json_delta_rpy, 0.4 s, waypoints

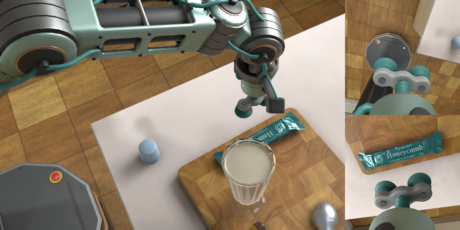R 687 -346 1035, 0 0 -100, -100 -8 0, 40. L 455 -59 1164, 0 0 -100, 0 -100 0, 40. Camera 427 -758 1777, 13 53 -84, 91 -41 -11

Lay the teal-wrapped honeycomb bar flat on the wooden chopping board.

{"right": {"position": {"x": 0.3, "y": 17.8, "z": 24.4}, "rotation": {"roll": 0.0, "pitch": 0.2, "yaw": 0.0}}, "left": {"position": {"x": 0.2, "y": 0.0, "z": 0.0}}}
